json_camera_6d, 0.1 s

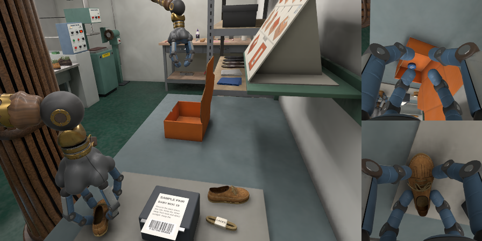R -209 231 585, 12 89 44, 81 18 -57, 49, tips 0 -37 177, 37 1 178, 2 32 177, -34 -2 178. L 10 -305 1197, 10 98 14, 58 -17 79, 40, tips 0 30 179, 30 0 179, 0 -30 179, -30 0 179. Base. Camera 500, -4 -90 -44
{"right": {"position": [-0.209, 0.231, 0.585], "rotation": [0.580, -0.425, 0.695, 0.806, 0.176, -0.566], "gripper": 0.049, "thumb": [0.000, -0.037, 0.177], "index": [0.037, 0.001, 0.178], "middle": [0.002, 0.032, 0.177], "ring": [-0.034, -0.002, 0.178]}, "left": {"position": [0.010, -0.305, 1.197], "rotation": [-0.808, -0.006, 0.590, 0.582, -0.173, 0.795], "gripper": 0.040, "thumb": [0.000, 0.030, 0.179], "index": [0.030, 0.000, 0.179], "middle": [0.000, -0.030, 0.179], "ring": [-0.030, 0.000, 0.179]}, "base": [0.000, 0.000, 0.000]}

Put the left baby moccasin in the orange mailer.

{"right": {"position": [-0.211, 0.211, 0.575], "rotation": [0.580, -0.425, 0.695, 0.806, 0.175, -0.565], "gripper": 0.034, "thumb": [0.000, -0.036, 0.177], "index": [0.033, -0.001, 0.176], "middle": [-0.002, 0.028, 0.175], "ring": [-0.026, 0.002, 0.174]}, "left": {"position": [0.009, -0.305, 1.197], "rotation": [-0.808, -0.006, 0.590, 0.582, -0.172, 0.795], "gripper": 0.040, "thumb": [0.000, 0.030, 0.179], "index": [0.030, 0.000, 0.179], "middle": [0.000, -0.030, 0.179], "ring": [-0.030, 0.000, 0.179]}, "base": [0.000, 0.000, 0.000]}
